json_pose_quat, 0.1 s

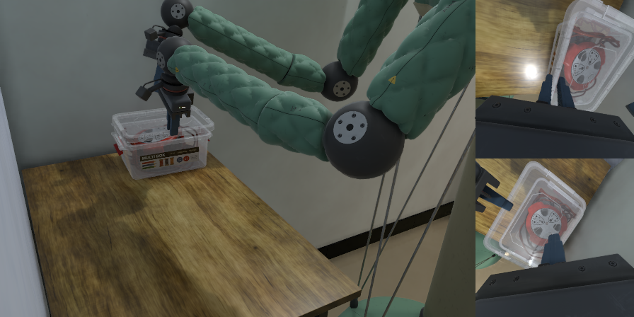R 776 -269 975, 28 20 -94, 91 -37 19, 0. L 731 -140 907, 9 -29 -95, 35 -89 30, 12. Camera 657 898 1326, -8 -90 -44, -100 8 3
{"right": {"position": [0.776, -0.269, 0.975], "rotation": [0.004, -0.810, -0.560, -0.174], "gripper": 0.000}, "left": {"position": [0.731, -0.140, 0.907], "rotation": [0.151, 0.971, 0.185, 0.018], "gripper": 0.012}}

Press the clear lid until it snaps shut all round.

{"right": {"position": [0.776, -0.270, 0.974], "gripper": 0.002}, "left": {"position": [0.736, -0.153, 0.900], "rotation": [0.153, 0.971, 0.185, 0.020], "gripper": 0.000}}
